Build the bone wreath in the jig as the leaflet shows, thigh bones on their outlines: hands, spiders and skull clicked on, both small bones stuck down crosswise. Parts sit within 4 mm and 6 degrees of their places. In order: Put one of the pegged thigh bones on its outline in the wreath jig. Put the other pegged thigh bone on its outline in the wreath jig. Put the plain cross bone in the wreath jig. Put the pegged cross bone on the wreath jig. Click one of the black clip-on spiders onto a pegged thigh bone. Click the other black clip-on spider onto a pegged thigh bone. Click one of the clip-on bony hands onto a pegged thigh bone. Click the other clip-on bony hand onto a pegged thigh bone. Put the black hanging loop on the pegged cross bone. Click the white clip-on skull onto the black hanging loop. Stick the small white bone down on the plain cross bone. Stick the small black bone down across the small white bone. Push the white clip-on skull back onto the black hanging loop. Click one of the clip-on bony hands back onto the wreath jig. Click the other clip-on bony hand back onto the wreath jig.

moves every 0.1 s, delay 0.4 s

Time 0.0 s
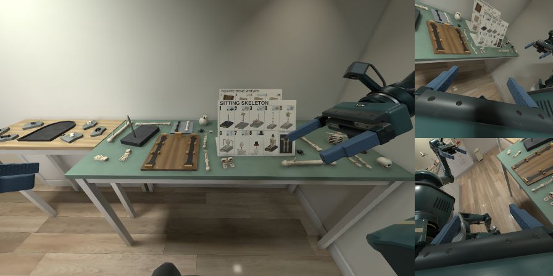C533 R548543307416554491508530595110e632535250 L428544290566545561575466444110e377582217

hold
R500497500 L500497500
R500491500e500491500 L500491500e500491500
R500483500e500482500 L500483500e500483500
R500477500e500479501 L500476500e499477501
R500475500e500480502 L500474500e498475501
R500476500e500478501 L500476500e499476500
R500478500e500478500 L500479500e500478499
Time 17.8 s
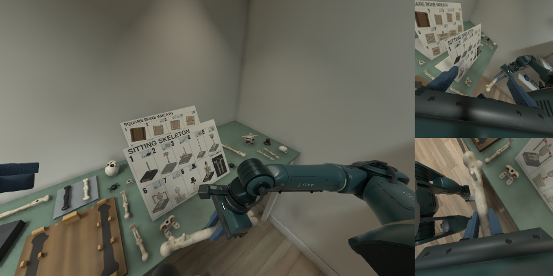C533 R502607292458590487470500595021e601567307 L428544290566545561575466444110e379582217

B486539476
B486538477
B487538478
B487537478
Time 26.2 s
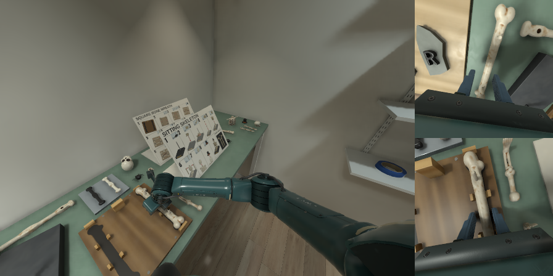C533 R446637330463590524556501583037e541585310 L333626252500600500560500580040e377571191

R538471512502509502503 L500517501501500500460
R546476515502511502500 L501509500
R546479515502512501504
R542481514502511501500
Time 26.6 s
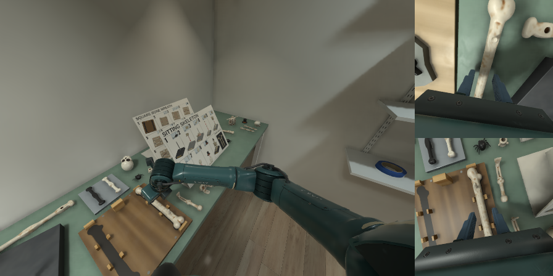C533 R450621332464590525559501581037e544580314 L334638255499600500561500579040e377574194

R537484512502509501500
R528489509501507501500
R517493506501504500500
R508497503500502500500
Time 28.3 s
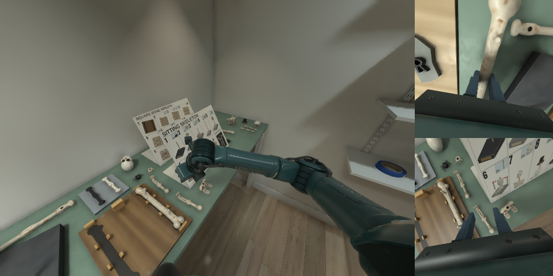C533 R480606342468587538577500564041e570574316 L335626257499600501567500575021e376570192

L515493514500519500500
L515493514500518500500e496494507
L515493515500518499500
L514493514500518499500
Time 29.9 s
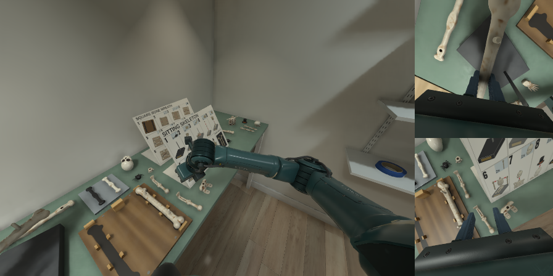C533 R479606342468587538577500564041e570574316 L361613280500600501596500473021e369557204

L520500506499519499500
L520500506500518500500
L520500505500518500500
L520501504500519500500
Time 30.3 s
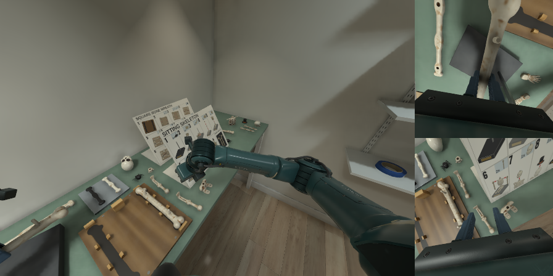C533 R479606342468587538577500564041e570574316 L369612283500600501585501447021e369562208

L521502504500519499500
L521502503500518499500
L521502502500518500500
L521502502500519500500
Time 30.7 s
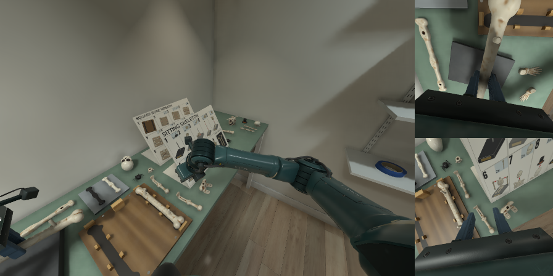C533 R480606342468587538577500564041e570574316 L378612286500600500567500426021e370566211

L522502503500519500500
L522502503500518500500
L521502503500518500500
L521502503500519500500
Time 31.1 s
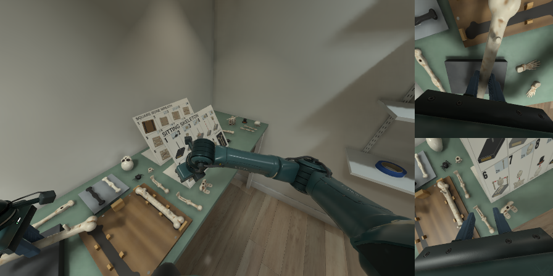C533 R480606342468587538577500564041e570574316 L387613287500600500544500410021e371569214

L521502502500519500500e501501510
L521502502500518500500e501500511
L521502503500518499500
L522502503500519499500
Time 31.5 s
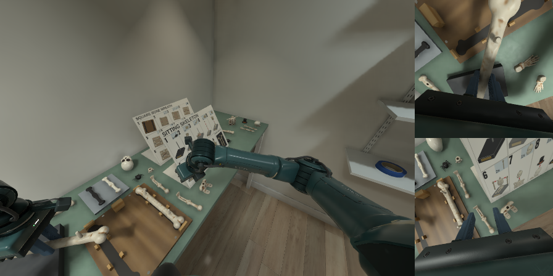C533 R480606342468587538577500564041e570574316 L396614288500600500517500401021e372572218

L522502502500519500500e503504513
L521502502500519500500e502500514
L521504503500518500500e503502514
L521510503500518500500
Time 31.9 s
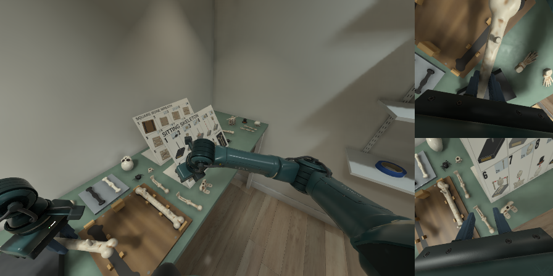C533 R479606342468587538577500564041e570574316 L405615289500600500489500401021e373574223

L519516502500517500500
L513524501500512500500
L506530500500506500500
L502526500
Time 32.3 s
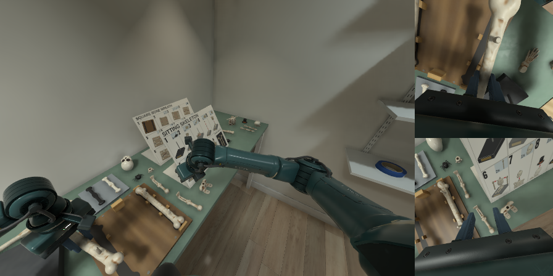C533 R480606342468587538577500564041e570574316 L415616290500600500461500408021e374575229

L501518500
L500509500500500500500
L500504500
hold
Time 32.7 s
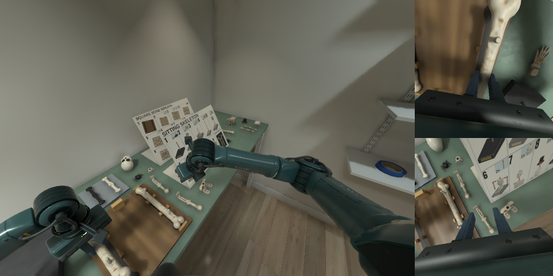C533 R479606342468587538577500564041e570574316 L420626291499600500445500416021e377580231

hold
hold
L502504502500501499500
L504508505500502498500
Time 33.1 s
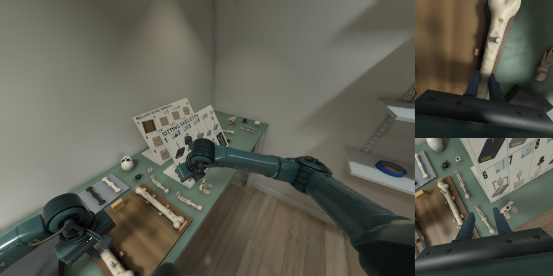C533 R479606342468587538577500564041e570574316 L421631291500600500445500417021e377581230

L504509504
L502508502
L501507500
L500507500
L500508500
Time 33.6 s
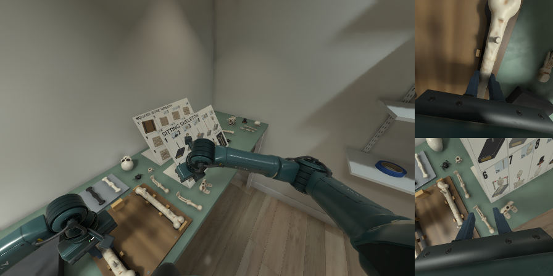C533 R480606342468587538577500564041e570574316 L421633292501600500444501417021e378582230

L500509500
hold
hold
hold
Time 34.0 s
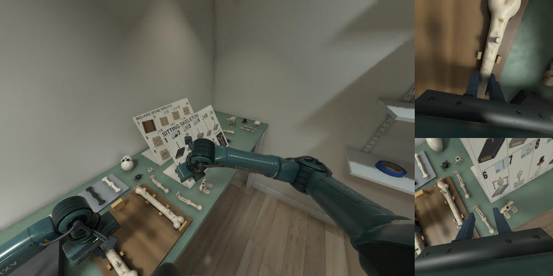C533 R480606342468587538577500564041e570574316 L422636293501600500443501418021e379583231

L500502499500500500516
hold
hold
hold
hold
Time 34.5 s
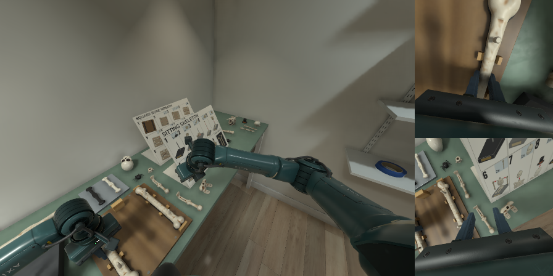C533 R479606342468587538577500564041e570574316 L422638293501600501443501418021e379584230

hold
L500485500
L499469500500499500500
L493461502500496499500
L486464503500492497500
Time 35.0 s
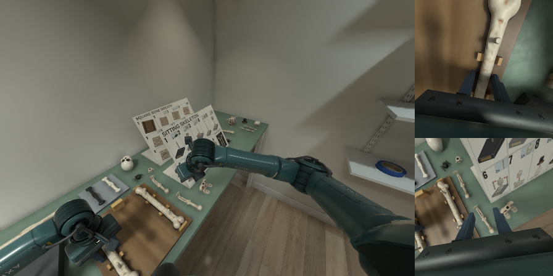C533 R479606342468587538577500564041e570574316 L422638293501600501443501418037e379584230

L476477505501487496500
L470491506501484495500
L467499507501482494500
L467501507501481494500e495493484
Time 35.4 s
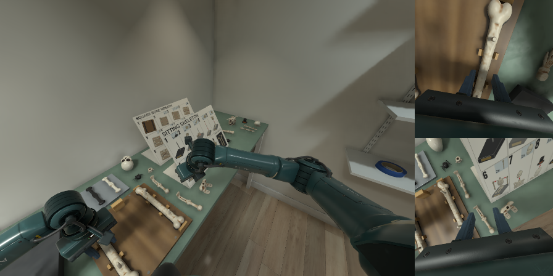C533 R479606342468587538577500564041e570574316 L421628293502600501445502416037e377580231

L466502507501481495500
L466502507501482495500
L467501507501482495500
L467501507501482495503
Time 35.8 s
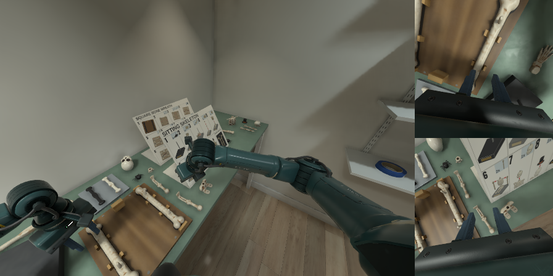C533 R479606342468587538577500564041e570574316 L409621295509600503466506406037e373574226

L467502507501482494500
L466501507502482494500
L466501507502481495500
L467501507501481495500
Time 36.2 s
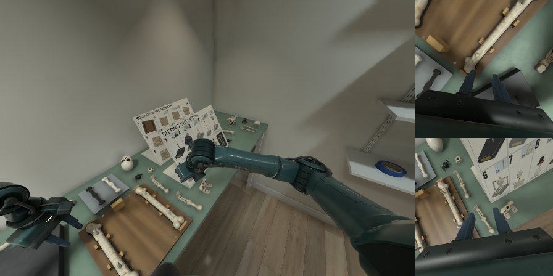C533 R480606342468587538577500564041e570574316 L395622298515598508493509401037e372571220

L467502507501482495500
L466501508501482495500
L466501507501482495500
L467501507501482495500
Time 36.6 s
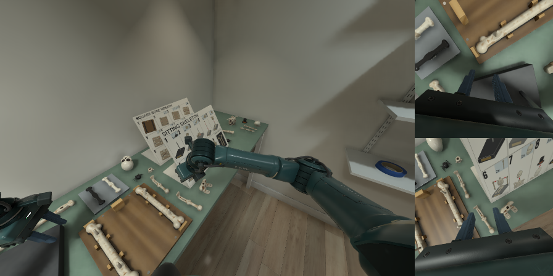C533 R480606342468587538577500564041e570574316 L380622301521597515522510403040e371569218

L467501508501482495500
L466501508501482495500
L466501508501482495500
L466501507501482495500
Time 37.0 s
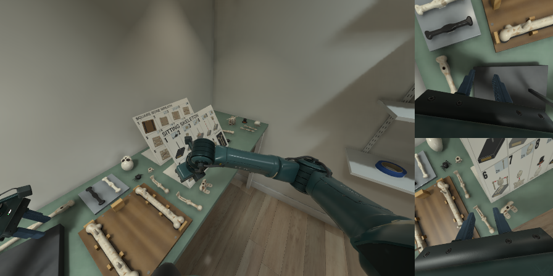C533 R480606342468587538577500564041e570574316 L365623304524594522548508413040e371570220

L470501507501483496500
L475501506501486497500
L483500504501491498500
L490500502500495499500
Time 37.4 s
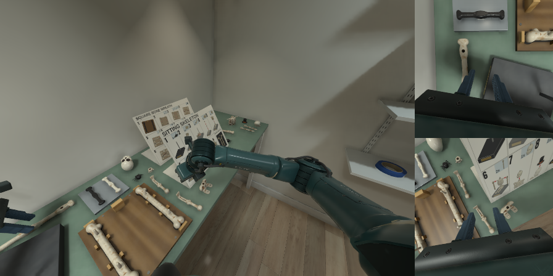C533 R480606342468587538577500564041e570574316 L350623308525592530570504429040e372571225

L495500501500497500500
L498500500
hold
L499500500500500500500
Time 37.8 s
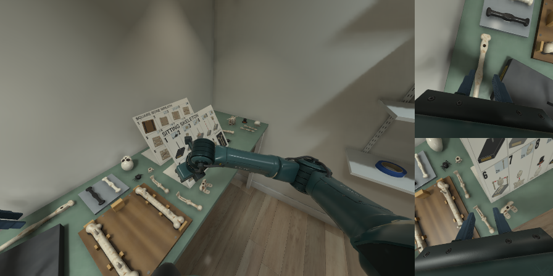C533 R480606342468587538577500564041e570574316 L340624310524590537583500445040e373571231

hold
hold
L500514500500500499500
L500526500501500499500
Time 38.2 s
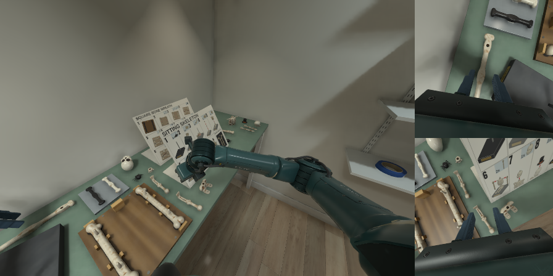C533 R479606342468587538577500564041e570574316 L338624310523590537585500447040e373571232

L500530500
L499527500
L500522500
L500516500500500500500
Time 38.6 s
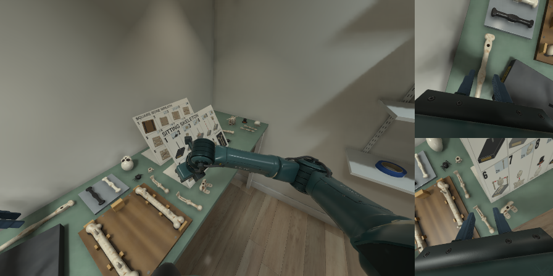C533 R479606342468587538577500564041e570574316 L338626310523590537585500447040e373572233

L500509500
hold
hold
L500500500500500500460
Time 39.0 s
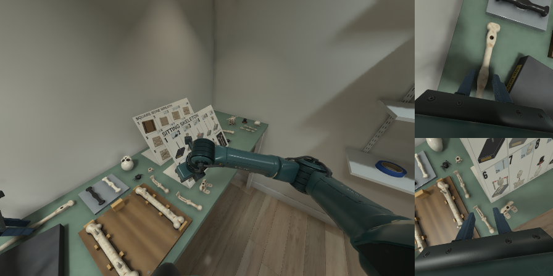C533 R479606342468587538577500564041e570574316 L338637311524589538585500447040e376575236

hold
hold
hold
hold
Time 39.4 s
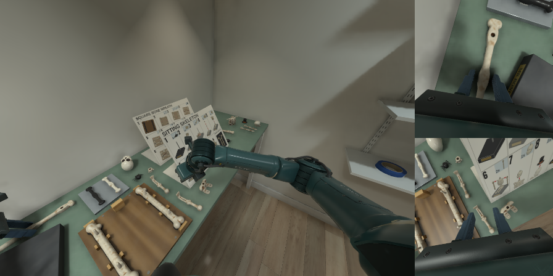C533 R479606342468587538577500564041e570574316 L338640311524589538585500447040e376576237

hold
hold
hold
L500485500
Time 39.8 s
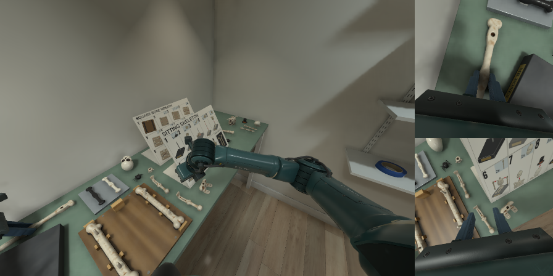C533 R480606342468587538577500564041e570574316 L338640311524589538585500447021e377576237

L501471500
L506463499
L516463499
L531474498e494497470
L544487497
L551494497500501500500
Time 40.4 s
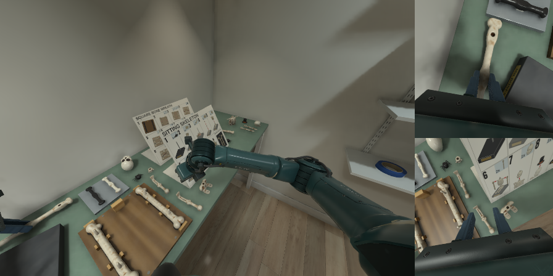C533 R480606342468587538577500564041e570574316 L338634311524589538585500447020e375574235

L553496496
L553496496
L553496497500501499500
L553496497
